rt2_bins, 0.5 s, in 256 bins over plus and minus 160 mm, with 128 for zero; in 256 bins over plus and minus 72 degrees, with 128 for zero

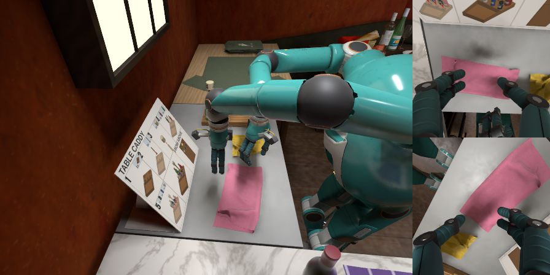R 405 79 140, -1 1 -100, 78 63 0, 56, tips 0 -37 145, 12 36 146, -12 35 146. L 530 135 155, -1 -1 -100, 0 -100 1, 56, tips 0 37 145, 12 -36 147, -12 -36 147. Base. Camera 484 719 711, 11 -78 -61, -99 -11 -4

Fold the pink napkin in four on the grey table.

0 119 149 133 128 129 165 142 128 128 128 128 128 128 128 128 128 128 128 128 128 128 128 142 128 128 128 128 128 128 128 128 128 128 128 128
